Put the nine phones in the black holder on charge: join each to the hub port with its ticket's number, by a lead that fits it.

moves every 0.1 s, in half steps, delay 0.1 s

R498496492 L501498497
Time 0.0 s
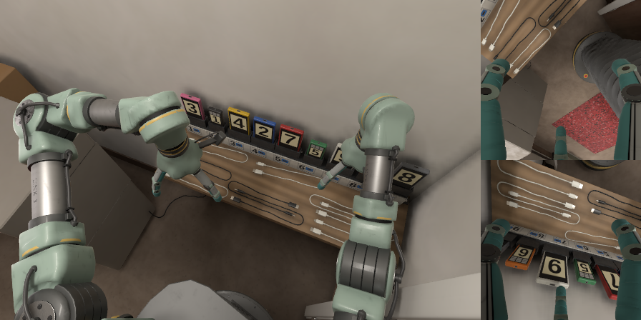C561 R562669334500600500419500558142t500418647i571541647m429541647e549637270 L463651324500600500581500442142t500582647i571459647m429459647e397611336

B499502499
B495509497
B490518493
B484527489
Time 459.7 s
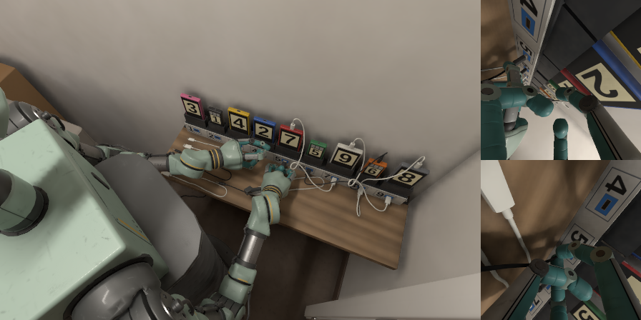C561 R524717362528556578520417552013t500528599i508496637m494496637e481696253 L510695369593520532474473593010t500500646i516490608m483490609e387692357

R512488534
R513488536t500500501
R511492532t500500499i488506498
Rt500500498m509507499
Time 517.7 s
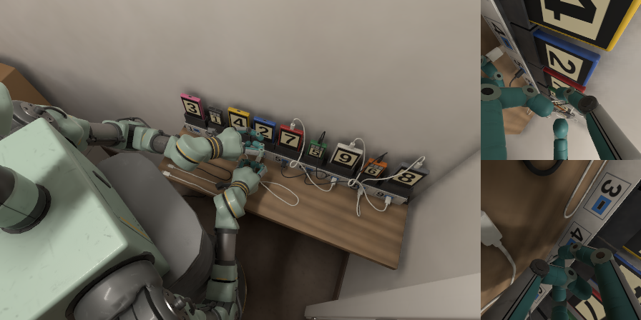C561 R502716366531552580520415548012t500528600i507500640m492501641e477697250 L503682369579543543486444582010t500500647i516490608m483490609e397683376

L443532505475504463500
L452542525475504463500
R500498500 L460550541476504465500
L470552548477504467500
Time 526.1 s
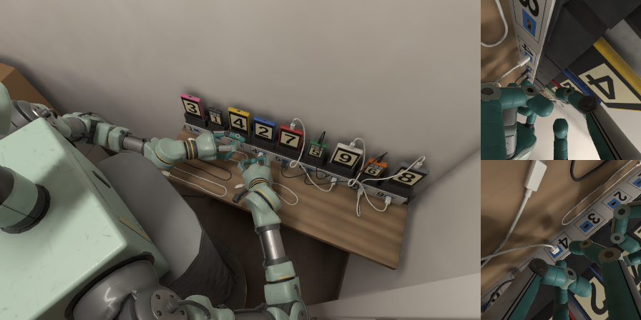C561 R501711363487561578475422557031t500528603i518511646m482510646e522677248 L490696376592523530478468592010t500500647i516490608m483490609e369676381

R498498486489452490500 L485516465529520528500
R496498487489452490500 L484516461530520530500
R496500487489450490500 L483518460531520532500
R497500488489450490500 L484516459531520532500
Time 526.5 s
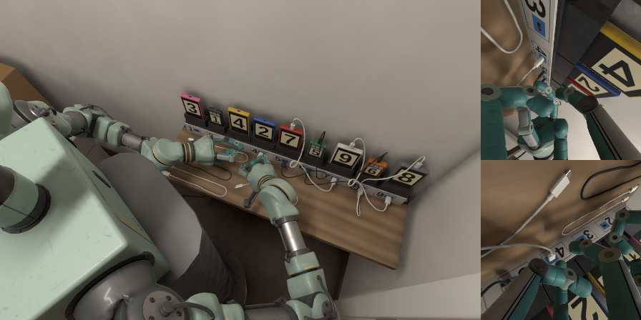C561 R500711361471567568456428553031t500528603i518511646m482510646e532666253 L488699370591533525494452587010t500500647i516490608m483490609e371673385

R497500488489450490500 L484518459531522532500
R495498489489450490500 L484516459530522530500e534486524
R494498487489450492500 L485516460530522530500
R492498488491450491500 L485516460530522530500
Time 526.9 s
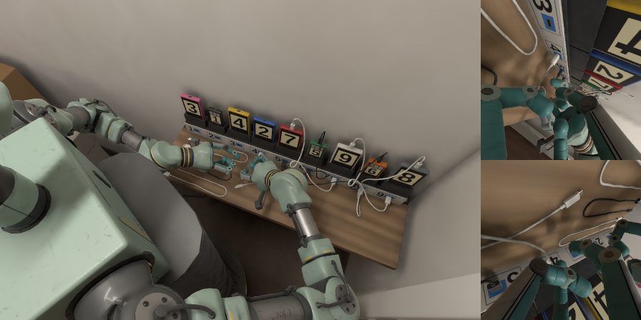C561 R499712359458573554438434542031t500528603i518511646m482510646e537658260 L486702364587545521513438577010t500500647i516490608m483490609e376671389

R494498487491450491500 L485518460531520532500
R492500488490450489500 L486518458531520532500
R493498490489452490500 L486516458531520532500
R495500489489452490500 L486516458531522532500
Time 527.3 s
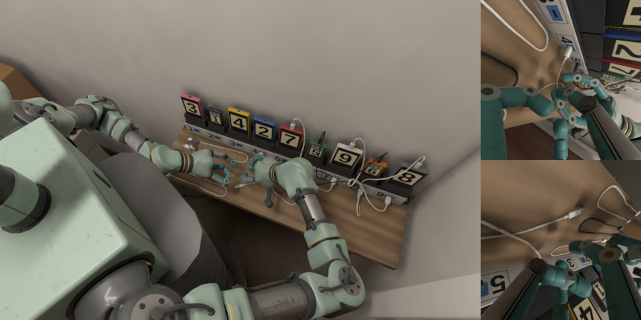C561 R498713357449578537425439527031t500528603i518511646m482510646e539654267 L483706358580556520533430563010t500500647i516490608m483490609e382672389

R495500489489452490500 L484516459530522530500
R495500489489450490500 L484518459530522530500
R492500488489450490500 L486518458530520530500
R490500489490450489500 L488516461530518530500
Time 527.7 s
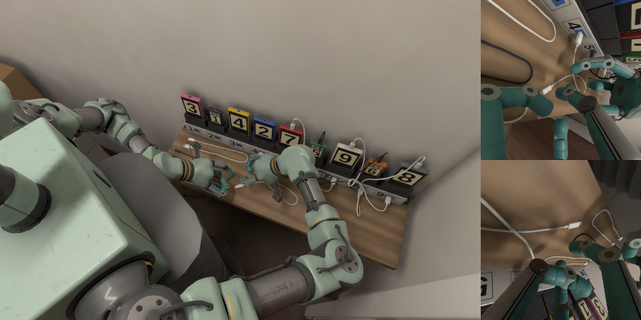C561 R497713355446583517417445509031t500528603i518511646m482510646e537650277 L481710351573565521552428546010t500500647i516490608m483490609e389675387

R492500488490452489500 L489514463526518527500
R492500488490454489500 L491512471522514523500
R493498490490458489500 L492508479514510515500
R494498492492466493500 L494504487509506509500
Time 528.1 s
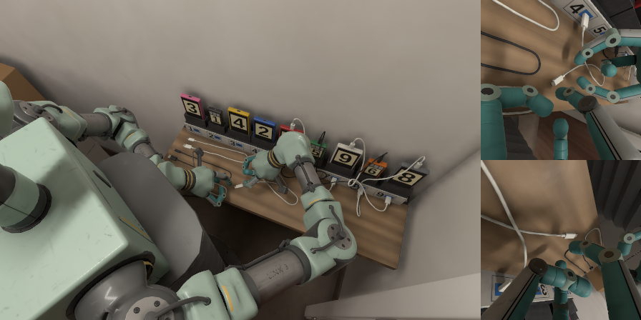C561 R496714352449586498414449489031t500528603i518511646m482510646e535647286 L479712346565572525566431530010t500500647i516490608m483490609e394679382

R495498494493474495500
hold
hold
hold
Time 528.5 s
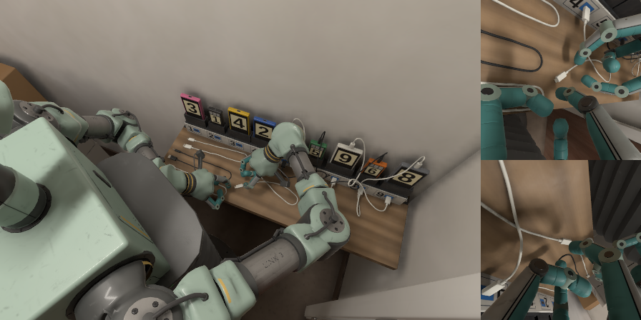C561 R496714351453587488415451479031t500528603i518511646m482510646e533646290 L478713345563573525568432527010t500500647i516490608m483490609e395679382

hold
R496504497 L504502500500502500500
R495510498502498499500 L508508503500506500500
R489520496 L513518509500512500500
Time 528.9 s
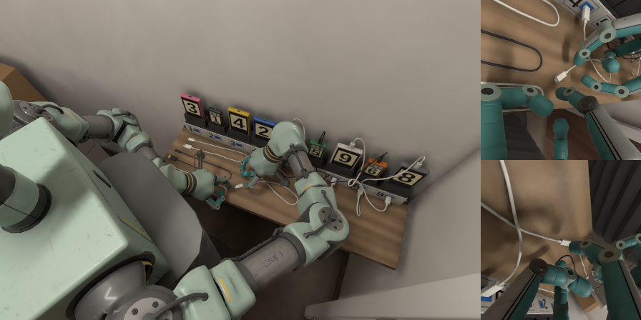C561 R496715351453587488415452478031t500528603i518511646m482510646e533646290 L479713345563573525568432526010t500500647i516490608m483490609e395678382

R489526496 L518524514500516500500
R489526496500498500500 L519528515500516500500
R494524496 L517526512500514500500
R496516497 L508522507500510500500
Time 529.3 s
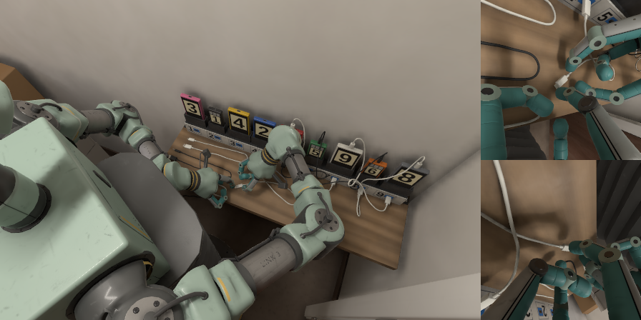C561 R494719351453588488416452477031t500528603i518511646m482510646e531649291 L482718348565573520570432521010t500500647i516490608m483490609e396674387

R498510496 L500516500
L496512497
R499500498 L496508495
L496506495
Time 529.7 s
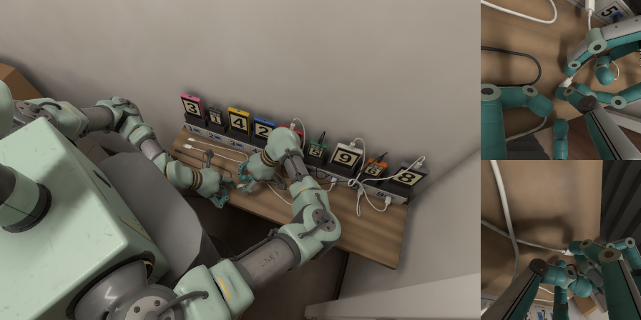C561 R494721351453588487416452477031t500528603i518511646m482510646e530650291 L482721348566573518571432519010t500500647i516490608m483490609e396673388

L496504495
L496502497
hold
hold
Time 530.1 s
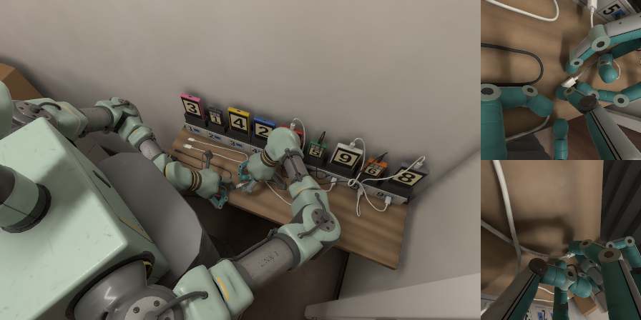C561 R494721351453588488416452477031t500528603i518511646m482510646e530650291 L482721347566573518571432519010t500500647i516490608m483490609e395674388

Lt500500499
hold
hold
hold
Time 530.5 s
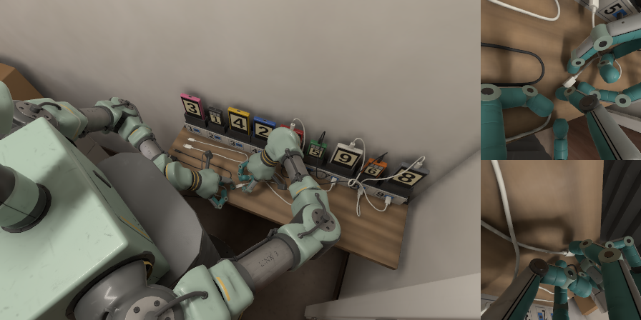C561 R494721351453588487416452477031t500528603i518511646m482510646e530650291 L482722348566573518571432519010t500500646i516490608m483490609e395674388

Lt500500501
L499496498
R498496496500502500500 L499492498
R500496496500504500500 L502488499
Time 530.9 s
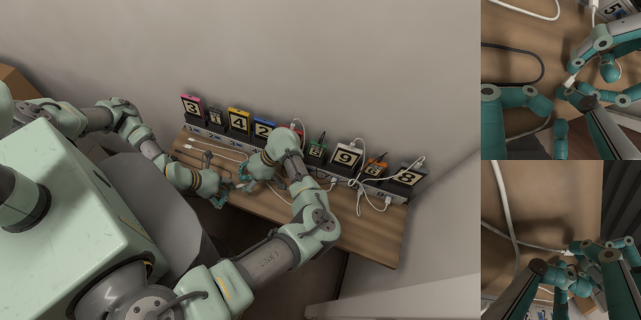C561 R494721351453588488416452477031t500528603i518511646m482510646e530650291 L482721347566573518571432519010t500500647i516490608m483490609e395674388

R500496496500506500500 L504484500500502500500
L507484501500504500500
L509488500
L507496501500504500500
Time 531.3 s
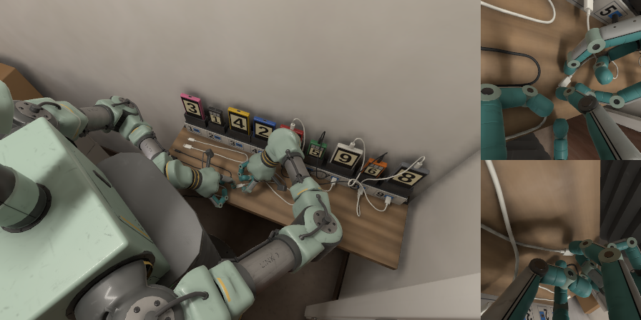C561 R494721351453587489415452479031t500528603i518511646m482510646e531650290 L483719348566573517571432518010t500500647i516490608m483490609e396673389

L502504499
L497508499
L494508496
L494506496
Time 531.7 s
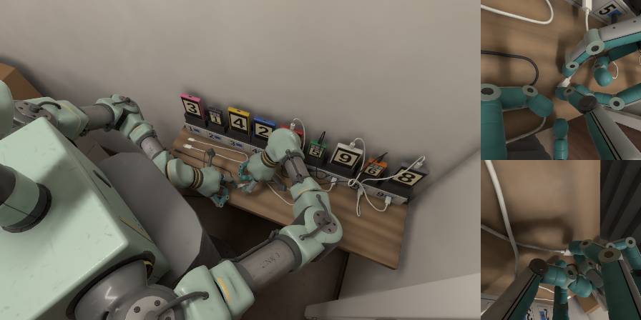C561 R494721351453587489415452479031t500528603i518511646m482510646e531650290 L483720348566573516571432517010t500500647i516490608m483490609e396672389

L494504496
hold
hold
Lt500499499
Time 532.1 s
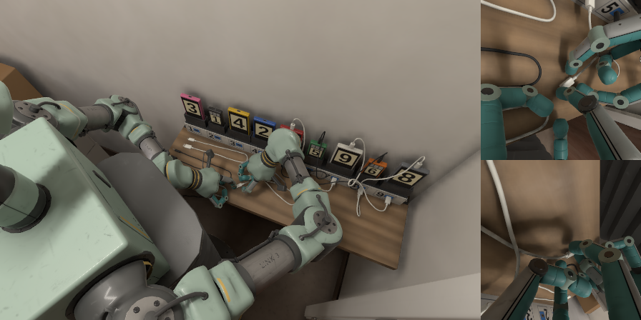C561 R494721351453588489415452479031t500528603i518511646m482510646e531650290 L482721348566573516571432517010t500500647i516490608m483490609e396672389

hold
hold
Ri492495499m509495498
Ri488493494m512493494 L499500498
Ri488493494m512493494
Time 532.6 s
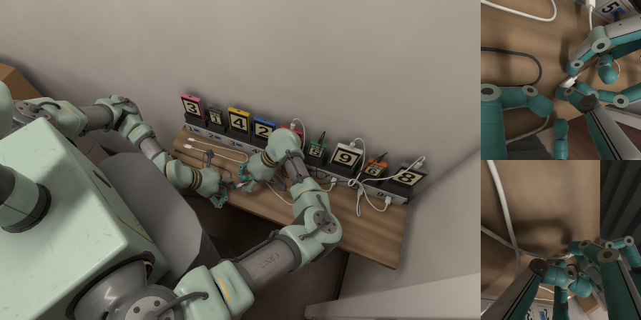C561 R494721351453587489415452479021t500528603i512507645m488506644e531650290 L482721348566573516571432517010t500500646i516490608m483490609e396672389

Ri488493493m512493493
Ri489494492m511494492
Ri488495492m512495492
Rt500500497i489497493m511498493
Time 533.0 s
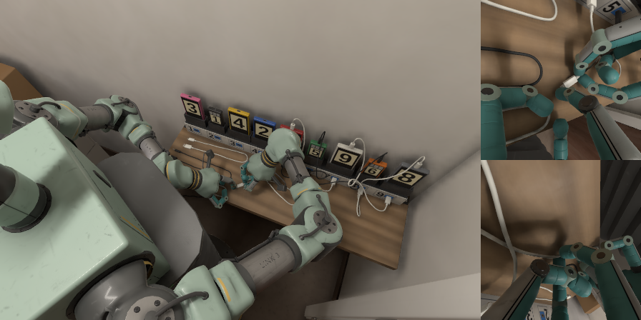C561 R494721351453587489415452479013t500528603i508501641m493500640e531650290 L482721348566573516571432517010t500500646i516490608m483490609e396672389

Rt500499497i490499494m511499494
Ri490499495
Rm510500495
Ri490500495
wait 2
L496494497
L494490496
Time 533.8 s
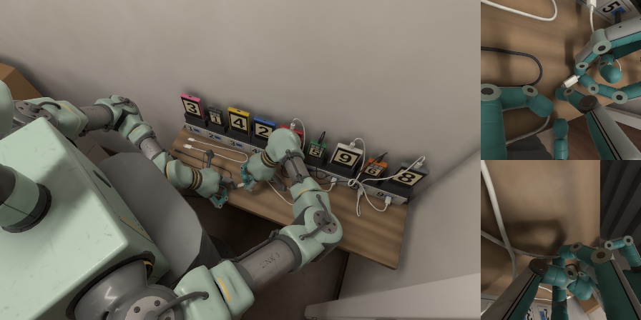C561 R494721351453587489415452479012t500527600i508501641m493501640e531650290 L482721348566573516571432517010t500500646i516490608m483490609e396672389

L487482495
R498494496 L479472493
R498490496 L469458491
R499482498 L461448488
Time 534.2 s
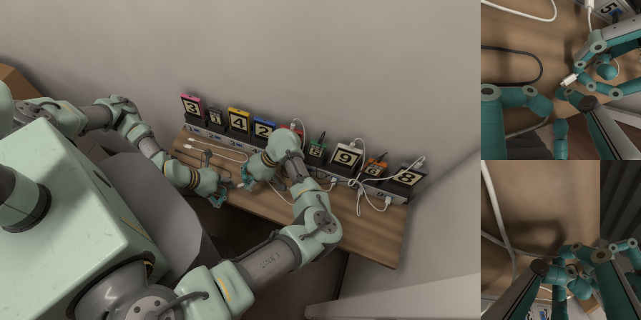C561 R494720351453587489415452479012t500527600i508501641m493501640e531650290 L480718347566573516571432517010t500500646i516490608m483490609e394672390

R499476498 L463448489
R499470498 L471456490
R498468496 L481472493
R499470498
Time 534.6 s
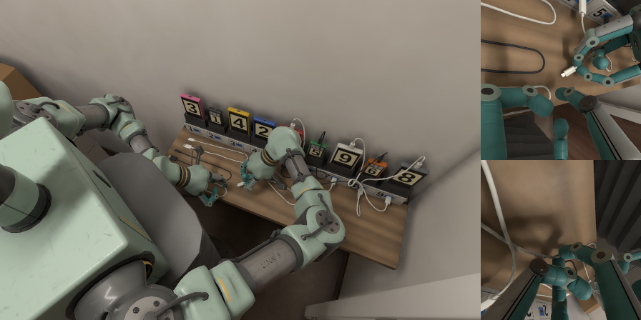C561 R494717351453588489415452479012t500527600i508501641m493501640e532648290 L474711346566573516571432517010t500500646i516490608m483490609e391672390

R499476498
R501482497
hold
R499492498
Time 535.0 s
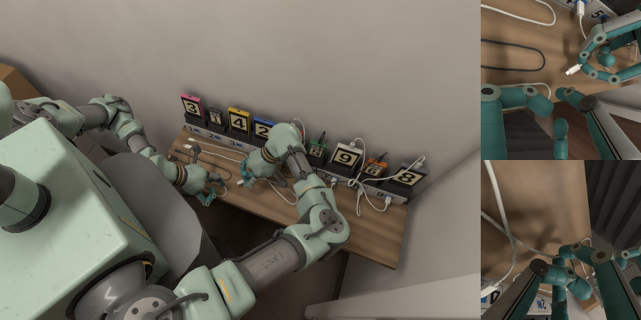C561 R494714351453588489415452479012t500527600i508501641m493501640e533646289 L474710346566573516571432517010t500500646i516490608m483490609e391672390

hold
hold
hold
R499484498 L497494504504500500500
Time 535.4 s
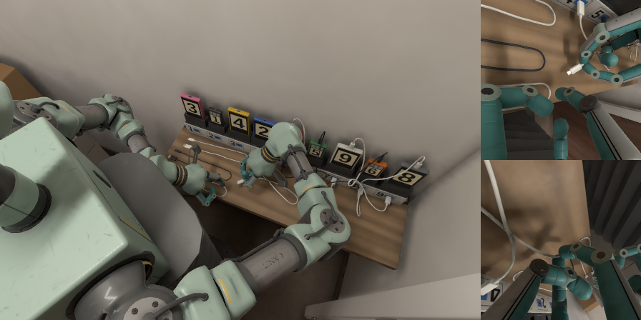C561 R494713351453588489415452479012t500527600i508501641m493501640e533646290 L474710346566573516571432517010t500500646i516490608m483490609e391672390

R500470500 L496490511511498499500
R501448506503498496500 L494482525520494499500
R499432512505494493500 L492476535529492500500
R496426520511486486500 L489472547538488500500
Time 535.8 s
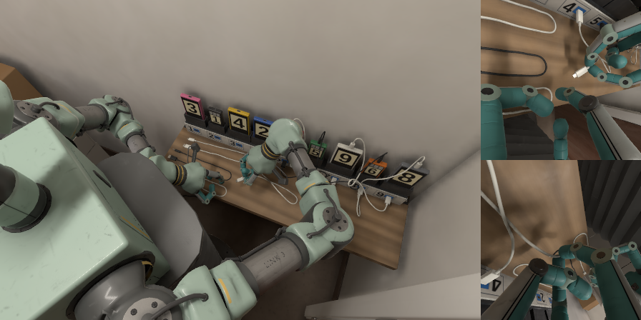C561 R494707352454588489414453478012t500527600i508501641m493501640e535642290 L473708349566572524571431513010t500500646i516490608m483490609e390673389

R492428526516480479500 L489468554543488501500e507512488
R488434530519476475500 L487466560546486502500
R487438533522474472500 L487466560547486502500
R487442533524472471500 L487466560547486500500
